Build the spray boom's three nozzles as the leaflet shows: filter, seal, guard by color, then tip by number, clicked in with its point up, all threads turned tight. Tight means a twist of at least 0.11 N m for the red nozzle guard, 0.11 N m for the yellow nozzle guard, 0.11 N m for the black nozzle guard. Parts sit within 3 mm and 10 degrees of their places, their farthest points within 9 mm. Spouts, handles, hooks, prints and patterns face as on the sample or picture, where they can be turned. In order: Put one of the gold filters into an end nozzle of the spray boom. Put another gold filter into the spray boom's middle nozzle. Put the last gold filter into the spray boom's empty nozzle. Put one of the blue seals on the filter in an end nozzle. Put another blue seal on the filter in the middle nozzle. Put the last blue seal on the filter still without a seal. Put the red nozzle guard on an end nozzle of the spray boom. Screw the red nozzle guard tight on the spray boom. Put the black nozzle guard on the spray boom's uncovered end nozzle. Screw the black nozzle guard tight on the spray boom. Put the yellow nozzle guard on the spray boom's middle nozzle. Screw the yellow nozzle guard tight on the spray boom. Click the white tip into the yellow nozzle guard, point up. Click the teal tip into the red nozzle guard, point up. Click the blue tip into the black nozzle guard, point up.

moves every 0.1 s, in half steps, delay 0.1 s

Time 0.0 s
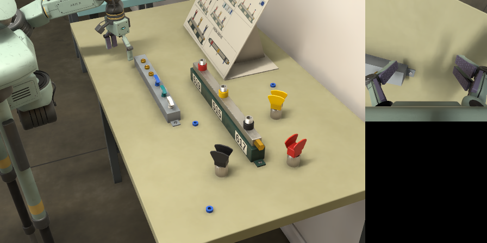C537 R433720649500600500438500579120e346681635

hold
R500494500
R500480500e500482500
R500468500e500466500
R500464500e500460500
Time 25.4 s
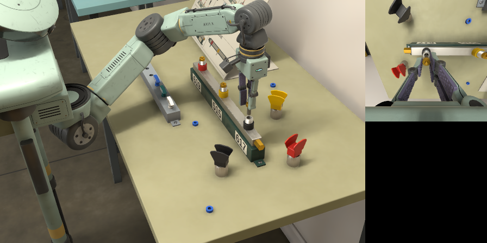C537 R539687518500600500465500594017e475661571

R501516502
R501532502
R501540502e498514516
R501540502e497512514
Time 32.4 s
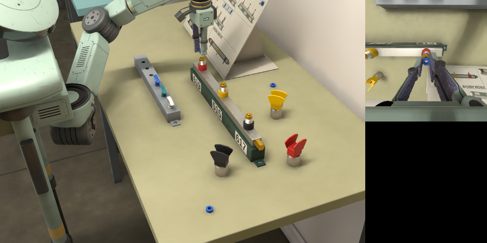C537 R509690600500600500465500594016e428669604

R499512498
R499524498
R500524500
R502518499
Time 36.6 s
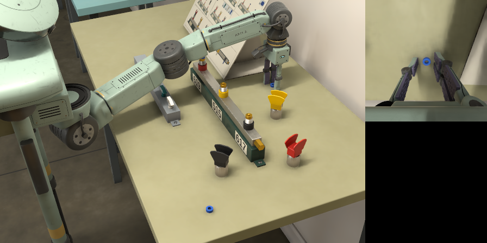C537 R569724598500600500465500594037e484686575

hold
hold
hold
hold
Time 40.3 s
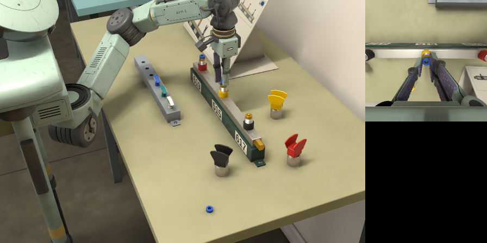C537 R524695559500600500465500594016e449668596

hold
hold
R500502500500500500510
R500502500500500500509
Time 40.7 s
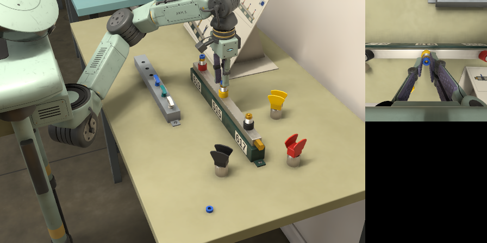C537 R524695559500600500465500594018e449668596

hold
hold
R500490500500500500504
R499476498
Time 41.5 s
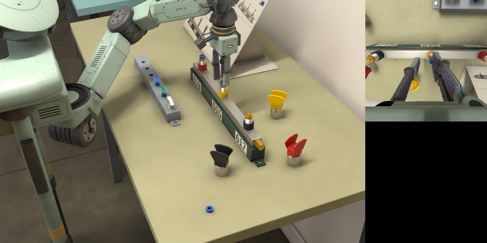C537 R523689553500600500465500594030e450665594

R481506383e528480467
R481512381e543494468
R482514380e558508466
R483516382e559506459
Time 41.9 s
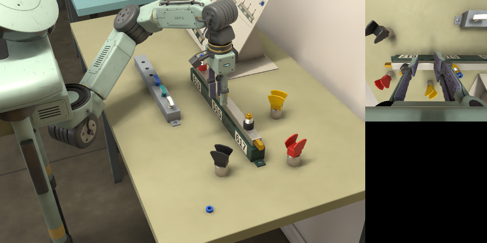C537 R519691524500600500465500594037e460661585

R483516382e567514452
R482516378e566508444
R483518376e562502434
R482516378e566510427
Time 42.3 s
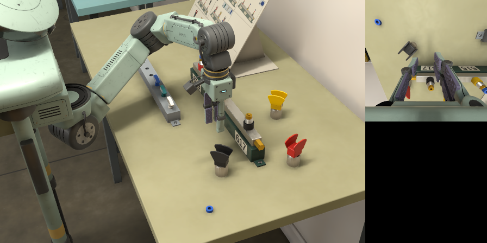C537 R515694502500600500465500594037e470663577

R483518382
R482522380e559512416
R483530386e557522417
R484546390
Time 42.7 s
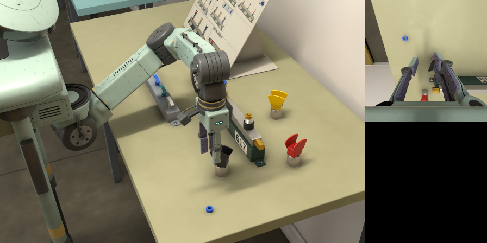C537 R511699473500600500465500594037e486666555

R488562410
R490570437
R496566463
R500550485
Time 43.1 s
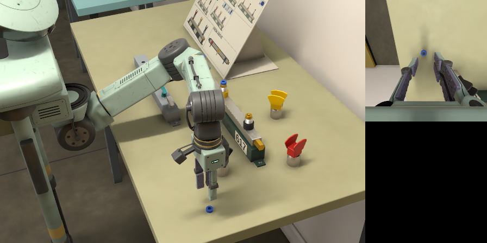C537 R509713458500600500465500594037e493671545

R501530497
hold
R501502502
hold
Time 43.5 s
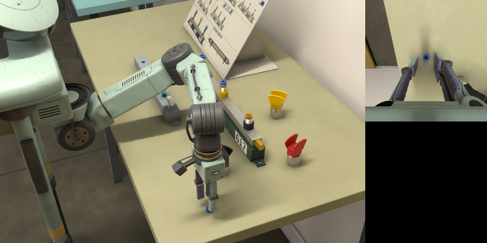C537 R509717458500600500465500594037e493673545

hold
R500518500
R502534499e503510503
R503536501e503510503
R500526500e503508501
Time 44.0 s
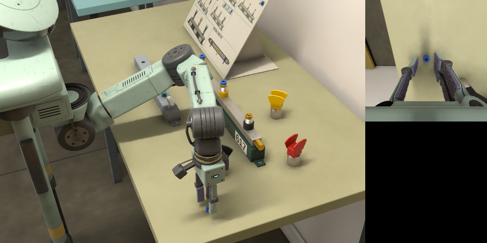C537 R509721458500600500465500594037e494674546

R500514500
hold
hold
R500500500500502500476
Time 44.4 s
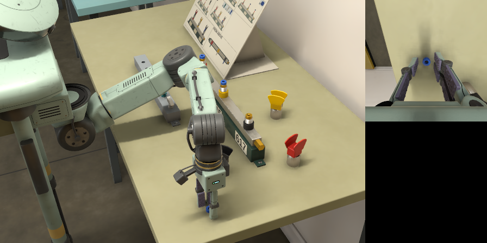C537 R509724458500600500465500594037e494675546

hold
R500500500500500500500
hold
hold
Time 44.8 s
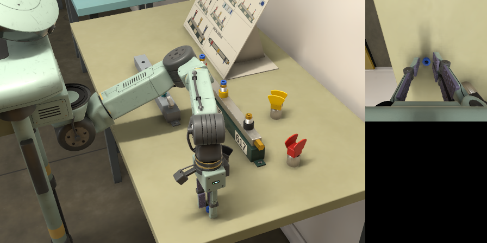C537 R509724458500600500465500594023e494675546

hold
hold
hold
R500500500500500500495
hold
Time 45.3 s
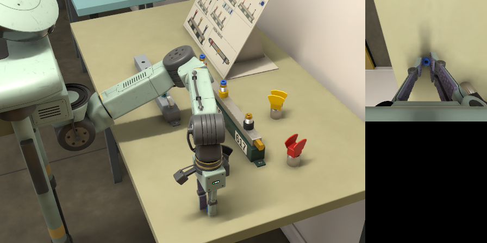C537 R509724458500600500465500594016e494675546

hold
hold
hold
R501480502
R502458506
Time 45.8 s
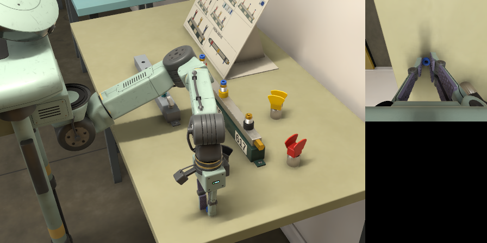C537 R509723458500600500465500594016e494675546

R511434523
R522420545
R533418567e474470536
R540422583
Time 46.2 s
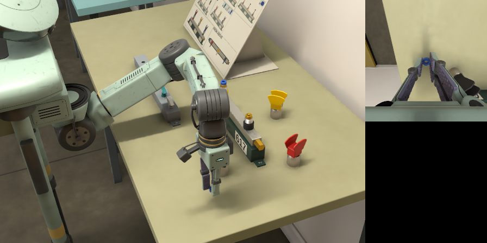C537 R513709464500600499465501594016e492671549

R543432593
R548440599
R548450599
R551456600e474492538
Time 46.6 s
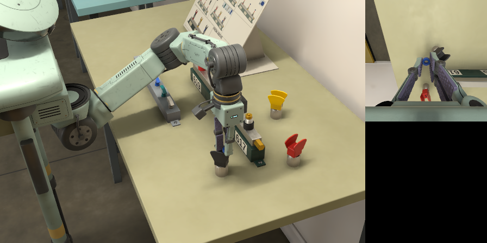C537 R523694487500600499465501594016e485668561

R553468606
R554478608
R549492597
R543502582
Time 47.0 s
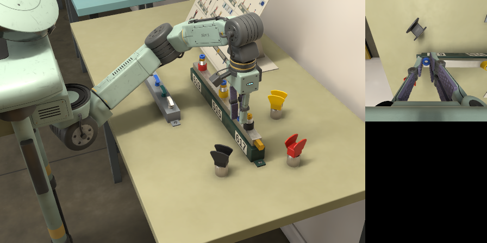C537 R534688509500600499465501594016e481669569

R530510559e490506519
R518514534
R508510514
hold
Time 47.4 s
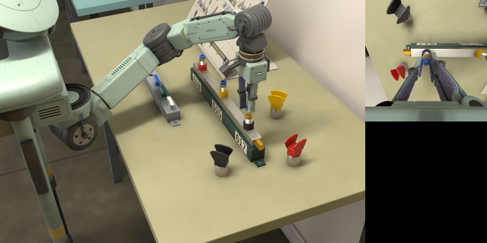C537 R539690518500600500465500594016e479670572

hold
hold
R500510500
R502522499
R502524499
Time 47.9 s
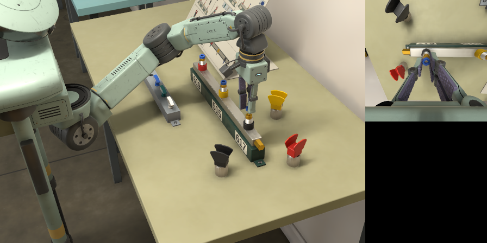C537 R539692518500600500465500594016e479671573

R500518500
R498510501
R500504500
hold
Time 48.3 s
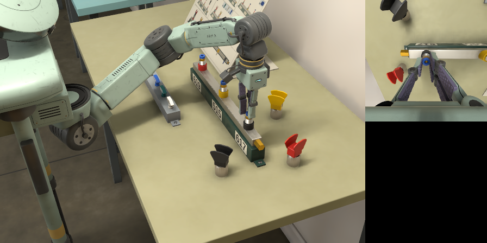C537 R539695518500600500465500594016e479673574

hold
R500502500500500500510
R500502500500500500509
hold
hold
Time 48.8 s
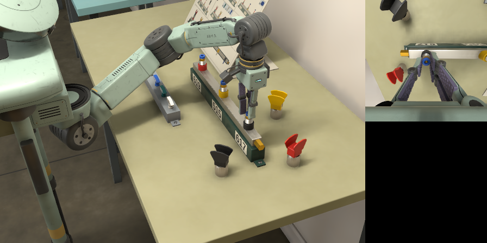C537 R539695518500600500465500594024e479673574

hold
hold
R500492500500500500528
R500476500
R510464494500498500500
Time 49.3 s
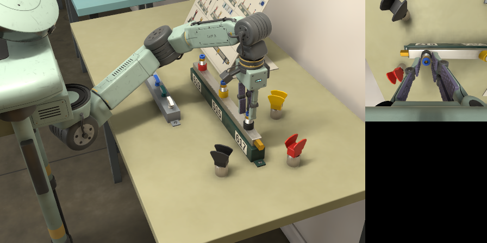C537 R539694518500600500465500594030e479672573

R526460483500494500500e510468460
R546472469500486500500e521466440
R567494456500474500500
R581516449502468499500
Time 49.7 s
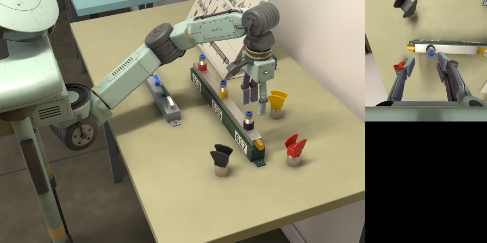C537 R544687515500600500460500592053e482667565

R584534447502466499500
R577540450501468497500
R563540458501476497500
R546534469499486498500
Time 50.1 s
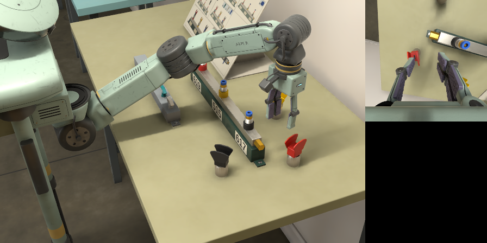C537 R563694503499600500438499579053e493670542

R529528480
R518520491
hold
hold
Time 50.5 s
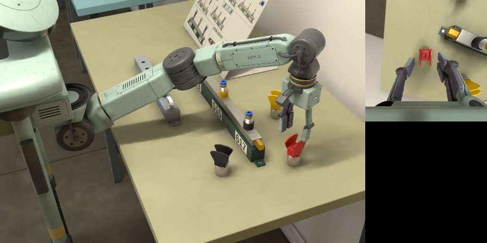C537 R568699499499600500435500576053e495673538

hold
R501514502
R501532504e500508522
R501546504
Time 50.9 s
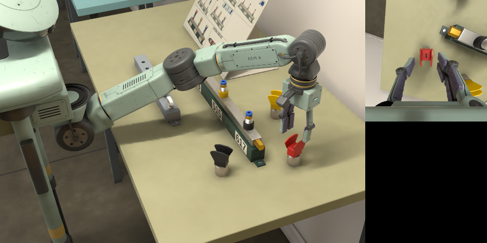C537 R569701499500600500435500576053e495674540

R500546500
R500536500
R500526500
R500512500
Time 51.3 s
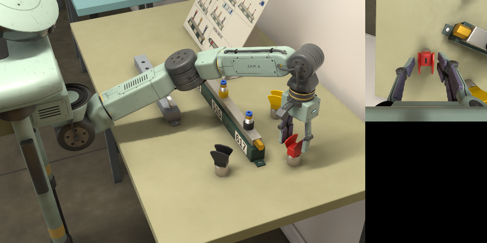C537 R569709500500600500435500576053e496677544

hold
hold
R500500500500502500474
hold
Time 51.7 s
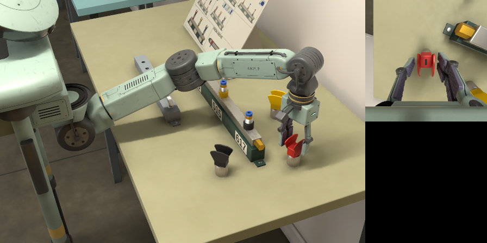C537 R569711500500600500436500576053e496678545

hold
hold
hold
hold
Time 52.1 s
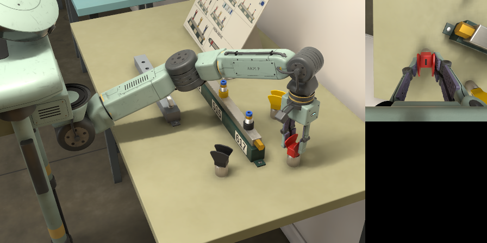C537 R569711500500600500436500577033e496678545

hold
hold
R500500500500500500493
hold
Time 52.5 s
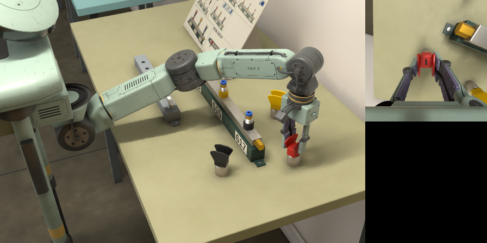C537 R569711500500600500436500577033e496678545

hold
R500500500500500500504
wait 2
R496482506
R491464514500498500500
R474446543500496500500
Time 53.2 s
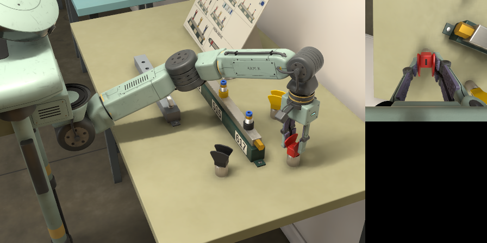C537 R569710500500600500436500577033e495677545

R459442570500492500500e465466563
R446442592500486500500e452464584
R442448596500480500500e446472586
R440452599501476502500e444476580
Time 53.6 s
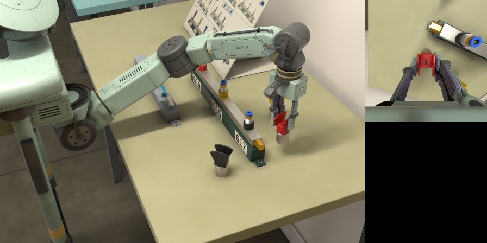C537 R559696516501600500430501571033e486670562

R439452600501472502500e441476573
R436452605499470503500e436478571
R437454602499470503500e433478563
R438458604501470502500e428474557
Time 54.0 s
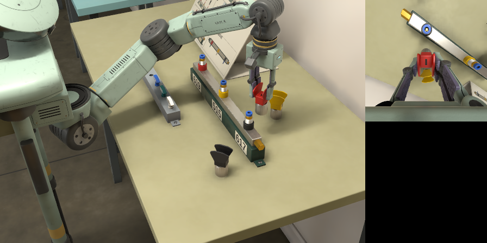C537 R546686537501600499417501555033e472665577

R436462605501470502500e420472553
R433472608501468502500e417476550
R435480608501470502500e417482546
R437490607501470502500e420490543
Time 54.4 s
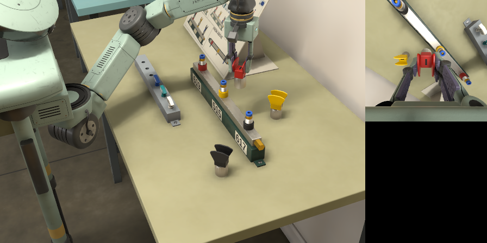C537 R532679560500600500406500535033e454660588

R436494609500470500500e419496541
R437498607500476500500e422500535
R437498607501480502500e427498527
R442492596501486502500e436492517
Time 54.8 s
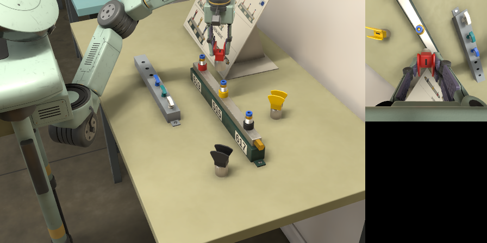C537 R520678580501600500402501518033e441659594

R451488582500492500500e447488506
R465492559e465492503
R478500537e480498504
R490502517
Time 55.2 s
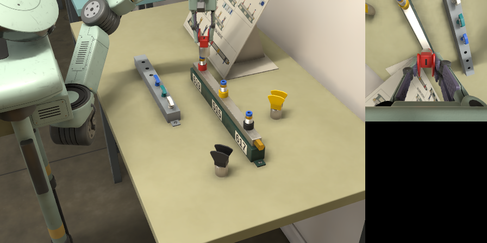C537 R509677599501600499401501511033e429658597

R498502505
hold
hold
R502514499
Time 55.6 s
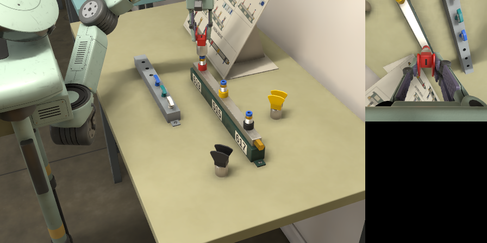C537 R508677600500600500401500511033e428658597

R502526499
R500532500
R500532500
R500526500
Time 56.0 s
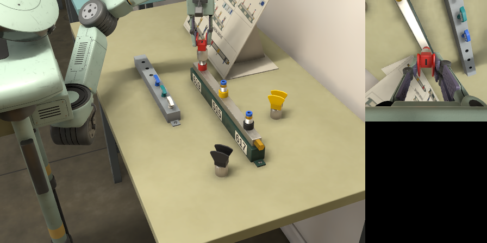C537 R509683600500600500401500511033e427660599

R498518501
R500508500
hold
hold
R500504500500534500500e501506504
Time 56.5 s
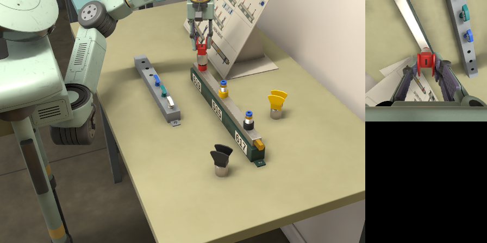C537 R509686600500600500401500511033e426662601

R500504500500570500500
R500504500500592500500e511524513
R500504500500604500500e510518509
R500504500500610500500e504510505
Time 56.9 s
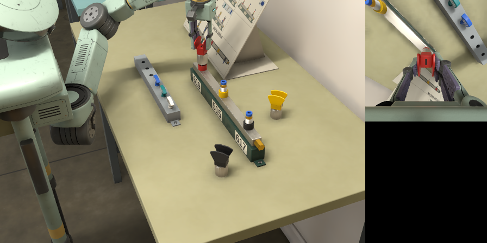C537 R509686600500600500419500558033e428666602

R500504500500612500500e501504502
R501504497502610499500e500502500
R501502497502606499500e498502501
R500502500500600500500e498500501
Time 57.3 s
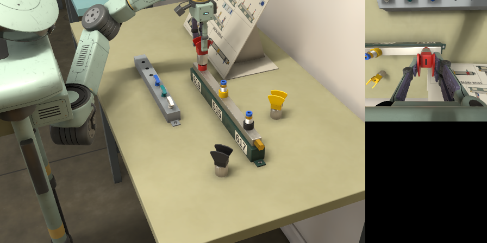C537 R509686600500600500486500599033e429666602

R500502500500584500510e498500501
R499502498500552500500
hold
R502500499
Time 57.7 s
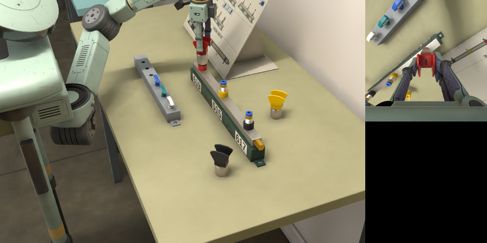C537 R508686600500600500534500594037e429667603

R502500499500496500526
R500500500500474500500
R500500500500448500500e488482492
R500500500500420500500
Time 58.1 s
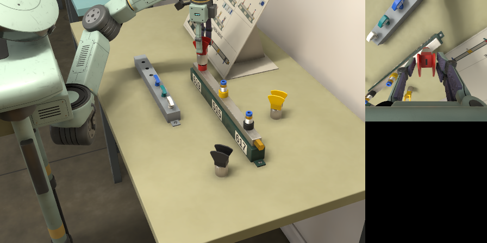C537 R509686600500600500522500597057e428665602

R500500500500402500500e485470484
R500500500500396500500
R498500501500396500500e493488494
R500500500500392500500
